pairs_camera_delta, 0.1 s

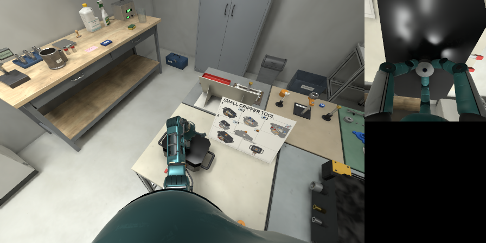R 22 118 878, 0 61 79, -76 51 -40, 32, tips 0 -25 150, 21 12 150, -21 12 150. Base. Head -12 52. Camera 913, 0 -62 -79

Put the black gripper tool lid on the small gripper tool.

position x=+1 y=+7 z=+8 rotation rx=+0.1 ry=+0.0 rz=+0.0 grip=-15 thumb thumb_x=+0 thumb_y=+27 thumb_z=-15 index index_x=-34 index_y=-19 index_z=-25 middle middle_x=+34 middle_y=-19 middle_z=-25 | base forward=+0 left=+0 turn_left=+0.0 | head pan=-0.2 tilt=+0.1
